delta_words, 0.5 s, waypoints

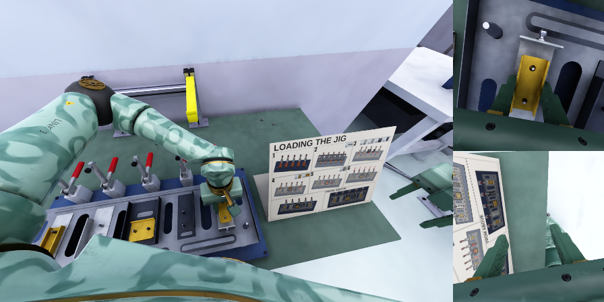R 455 379 116, 1 100 -1, 36 -1 -93, 62. L -9 501 156, 5 98 -19, -98 2 -19, 35. Base. Head 10 52. Camera 593, 0 79 62, 100 0 0

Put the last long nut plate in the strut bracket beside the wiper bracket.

R right 0 tipleft 1 L down 10 tipaway 0 close 34 B500500500
